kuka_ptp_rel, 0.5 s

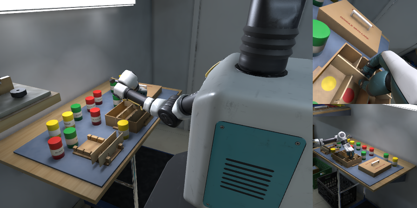R joints 38 27 54 -18 -82 73, 509 -589 69, 0 -6 -100, 4 -100 6, 0, tips 15 39 124, 23 53 125, 7 52 124, -10 43 56, -22 42 51. Torso joints 446. Base. Camera 18 315 603, 34 -82 -46, -92 -39 1

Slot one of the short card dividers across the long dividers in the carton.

PTP_REL {A1 -0.44, A2 -0.14, A3 -0.13, A4 -0.09, A5 0.46, A6 0.42}
